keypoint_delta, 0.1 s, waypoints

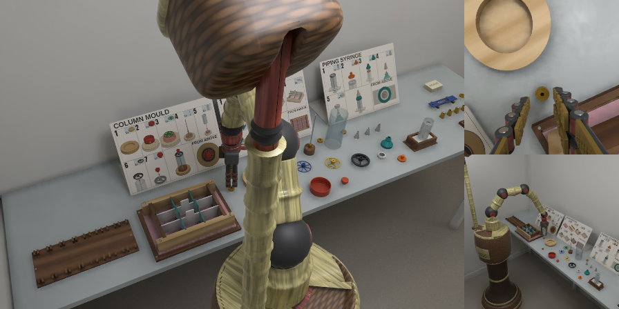R 2 1252 1161, 0 100 0, 2 0 -100, 35. Base. Camera 1317, 0 69 72, 100 0 0

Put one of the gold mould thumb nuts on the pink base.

R500540499501500500501500500 B500500500
